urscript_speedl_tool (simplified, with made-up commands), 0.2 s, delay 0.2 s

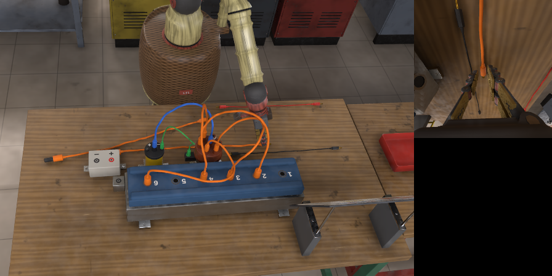R 378 1396 1119, 30 95 3, -13 1 99, 25. Base. Camera 2262, 9 78 62, 99 -11 0

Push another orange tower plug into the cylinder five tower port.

speedl(in_tool([0.011, 0.000, 0.023, 0.00, 0.00, 0.00]), a=5)
rq_move(209)
set_base([0.000, 0.000, 0.00])
